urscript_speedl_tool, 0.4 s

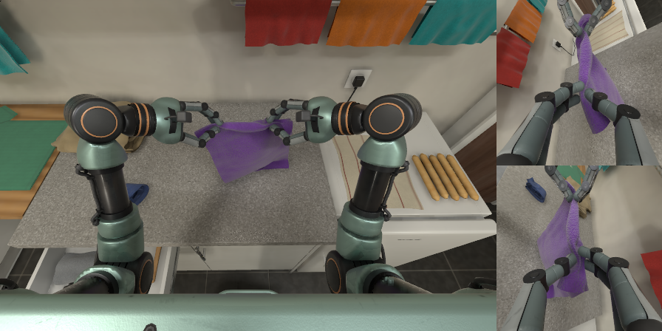R 64 376 371, -71 53 47, -1 -66 75, 4, tips 0 -11 146, 12 6 147, -12 12 147. L -80 375 370, 70 53 48, 0 67 -74, 2, tips 0 16 145, 12 0 147, -12 -5 146. Base. Head 0 56. Camera 829, 0 83 56, 100 0 0

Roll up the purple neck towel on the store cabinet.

speedl(in_tool([0.057, 0.051, -0.055, -0.10, 0.13, -0.09]), a=5) # right
rq_move(255) # right
set_thumb([0.000, 0.000, 0.000]) # right
set_index([0.000, 0.000, 0.000]) # right
set_middle([0.000, 0.000, 0.000]) # right
speedl(in_tool([0.057, -0.051, -0.056, 0.08, 0.13, 0.10]), a=5) # left
rq_move(255) # left
set_thumb([0.000, 0.000, 0.000]) # left
set_index([0.000, 0.000, 0.000]) # left
set_middle([0.000, 0.000, 0.000]) # left
set_base([0.000, 0.000, 0.000])
set_head([0.00, 0.00])
